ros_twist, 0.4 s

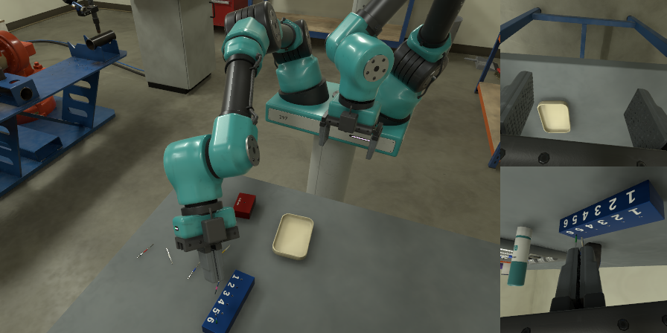R 894 39 74, 47 45 -76, -82 54 -18, 1. L 511 142 138, 0 0 -100, 0 100 0, 94. Camera 1166 261 574, -69 -38 -62, -48 88 0

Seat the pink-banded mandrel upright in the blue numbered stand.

right_twist: {linear: {x: 0.035, y: 0.037, z: -0.021}, angular: {x: 0.47, y: 0.08, z: -0.25}}
right_gripper: {position: 0.000}
left_twist: {linear: {x: 0.000, y: 0.000, z: 0.000}, angular: {x: 0.00, y: 0.00, z: 0.00}}
left_gripper: {position: 0.094}
